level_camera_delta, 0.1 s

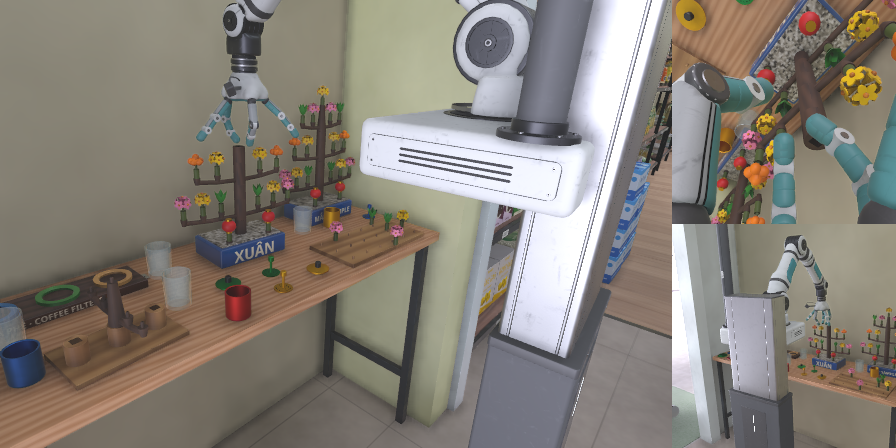R -204 182 1053, 0 100 1, -49 0 87, 37, tips 0 -26 146, 113 -37 129, 15 21 146, -16 22 146, -111 -36 130. Base. Camera 500, 2 34 94, 100 -5 0

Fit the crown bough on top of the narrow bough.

R477513445499512500487t500504498i499501501m498496499r503497499l501500501 B500500500
